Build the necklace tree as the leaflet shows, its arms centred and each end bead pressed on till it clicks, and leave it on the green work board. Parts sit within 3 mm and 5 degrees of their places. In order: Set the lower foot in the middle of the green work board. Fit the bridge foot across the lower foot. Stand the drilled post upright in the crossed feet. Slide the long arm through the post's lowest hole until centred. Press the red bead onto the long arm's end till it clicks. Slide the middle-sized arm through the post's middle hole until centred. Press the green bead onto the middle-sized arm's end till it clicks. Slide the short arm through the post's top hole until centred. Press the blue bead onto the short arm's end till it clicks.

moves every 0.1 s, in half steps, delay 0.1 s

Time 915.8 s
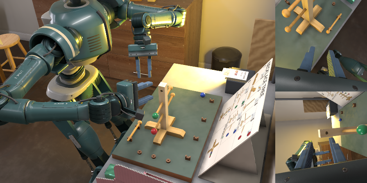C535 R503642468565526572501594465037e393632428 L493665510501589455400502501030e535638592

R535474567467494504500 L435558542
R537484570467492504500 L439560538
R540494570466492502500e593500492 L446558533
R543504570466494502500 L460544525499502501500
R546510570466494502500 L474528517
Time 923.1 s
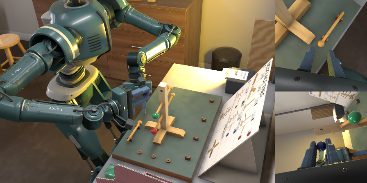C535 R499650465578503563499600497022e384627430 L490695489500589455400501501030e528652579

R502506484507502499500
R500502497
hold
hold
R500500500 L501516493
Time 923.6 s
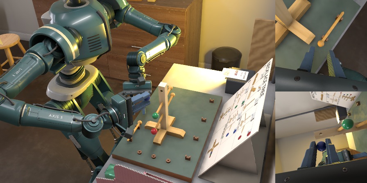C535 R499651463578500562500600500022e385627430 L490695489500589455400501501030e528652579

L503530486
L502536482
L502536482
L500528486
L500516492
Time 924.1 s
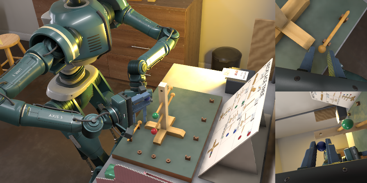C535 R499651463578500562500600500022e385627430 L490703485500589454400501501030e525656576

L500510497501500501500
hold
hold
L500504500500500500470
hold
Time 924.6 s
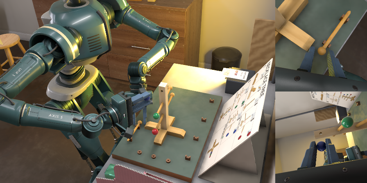C535 R499651463578500562500600500022e385627430 L490704485500589455400501501028e525656576

hold
hold
hold
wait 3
L499496499
L500486500
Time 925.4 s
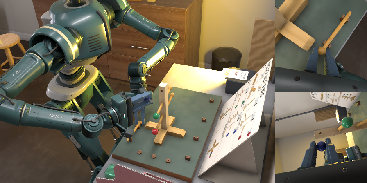C535 R499651463578500562500600500022e385627430 L490704485500589455400501501015e525656576

L506466509
L517448520
L528432531
L539424543501502499500
L543422547
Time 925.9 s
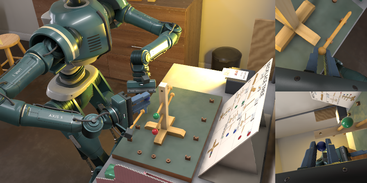C535 R499651463578500562500600500022e385627430 L497686493500589455400501502015e530649582

L548422546504500499500
L553420546
L556420543504502499500
L562424537
L566428530504500499500
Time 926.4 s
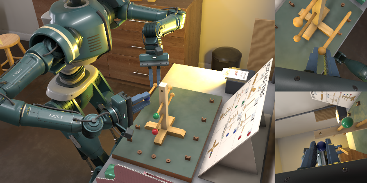C535 R499651463578500562500600500022e385627430 L511667503500590457400502503015e536636595

L573434521504500499500
L578444511504500499500
L582460495504500499500
L579474481503502497500
L560488478
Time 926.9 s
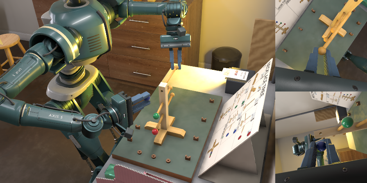C535 R499651463578500562500600500022e385627430 L532653505501592461400502503015e537628597

L537498483
L518502490500498497500
hold
hold
hold
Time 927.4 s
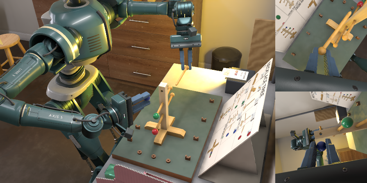C535 R499651463578500562500600500022e385627430 L537653502502592461400504503015e537627595

L483500505500498500500
L465498510500494500500
L453496512500490500500
L453496509500490500500
L466498500500494500500
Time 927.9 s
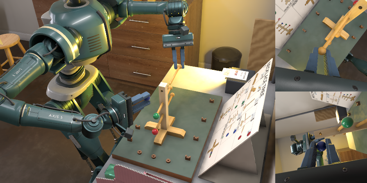C535 R499651463578500562500600500022e385627430 L528652504505592461400504497015e537627596

L480500488
L490502484
L494502486
L496502487
L497502489
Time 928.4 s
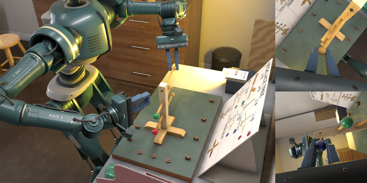C535 R499651463578500562500600500022e385627430 L525652501505592461400504496015e536626592

L497500491
L496500496
L494500497
L494502494
L497502491
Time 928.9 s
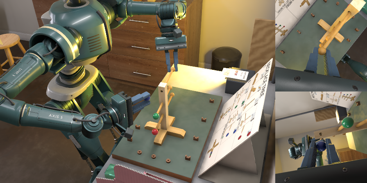C535 R499651463578500562500600500022e385627430 L524653499505592461400504496015e536626590

L499500490
L495500483
L492502477
L493502484
hold
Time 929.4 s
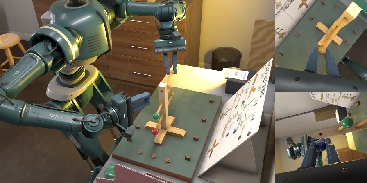C535 R499651462578500562500600500022e385627430 L522653495505592461400504496015e535626586

hold
L499500493
L496500484
L490500473
L488502467
L490502473497500500500
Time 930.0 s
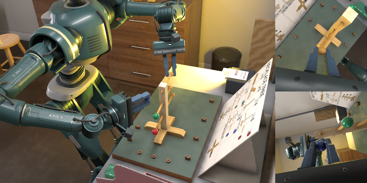C535 R499651463578500562500600500022e385627430 L521653491505592461400504496015e533625581

L493500482
L497500491
hold
hold
hold
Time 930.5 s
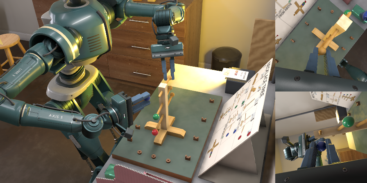C535 R499651463578500562500600500022e385627430 L520653487505592460400504496015e533625579

R511502492504500499500 L499500499
R521504482507500499500 L499500496
R530506476509500497500 L499500493
R533504476509500494500 L497500494
R526502486507500496500 L497500494
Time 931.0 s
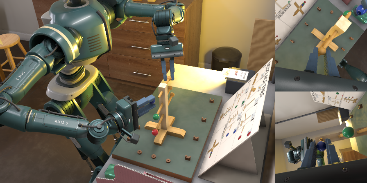C535 R506652458578494563502600506022e390634429 L519654486505592460400504496015e532625578

R514500497 L499500493
R508500506 L499500496
R506500509
R504500510 L499500499
R504498513
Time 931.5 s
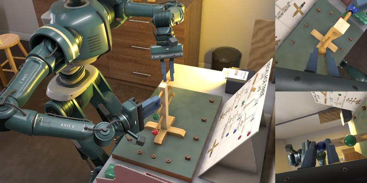C535 R508652459578493562503600507022e392636428 L519654485505592460400504496015e532625577

R504498513 L497500497
R504498513 L497500494
R506500511 L497500491
R506498514 L493500487
R505498520 L492500486499500501500
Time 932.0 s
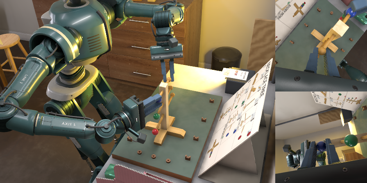C535 R509652461579494561503600507022e393637428 L519654484506592461400505495015e532625576

L490500487
R503498517 L492500491
R500498511 L492500497
R500498506 L494500500
R499498501 L499500504
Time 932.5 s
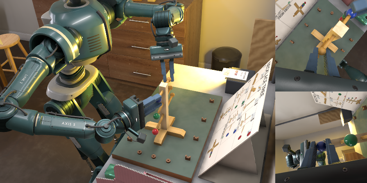C535 R509652461578494562503600507022e392637428 L519654485506592461400504495015e532625577

R500500500
R500500497
hold
hold
R500500497500500500519 L500500503500502500515
hold
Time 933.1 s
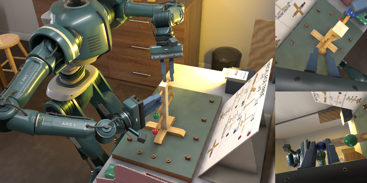C535 R509652461578493563503600507022e393637428 L519654485506592460400504495015e532625577

hold
hold
hold
hold
R493500496 L500492503
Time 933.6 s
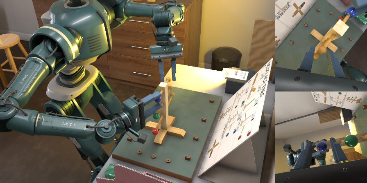C535 R509652461578493563503600507041e393637428 L519654485505592460400504496030e532625577

R485500490 L500484506
R475498480 L498472513
R466494474 L497462517
R464476471 L498450518
R466454474 L498440518
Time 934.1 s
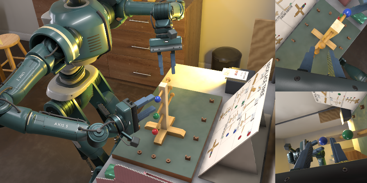C535 R502650455578493562503600507041e387631429 L519645489505591460400504496030e533621579

R469436477501500499500 L497438517
R473430479 L498438513
R482444484500500500500 L500452508
R489464491 L499470507
R494482497 L500486503
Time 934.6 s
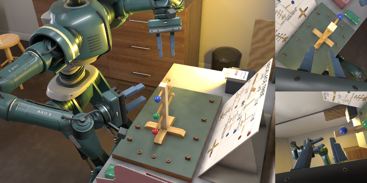C535 R495635450578493562503600507041e381622432 L518631492505591460400504496030e532613580

R499494499 L500496500
hold
hold
hold
hold
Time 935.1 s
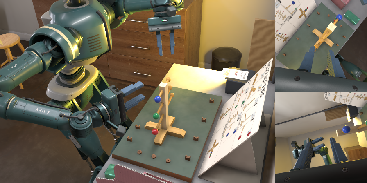C535 R495634450578493562503600507041e380621432 L518630492505592460400504496030e532612580

hold
hold
hold
hold
hold
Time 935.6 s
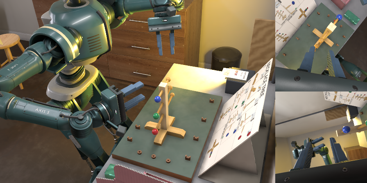C535 R495635450578493562503600508041e380621432 L518630492505592460400504496030e532612580

done
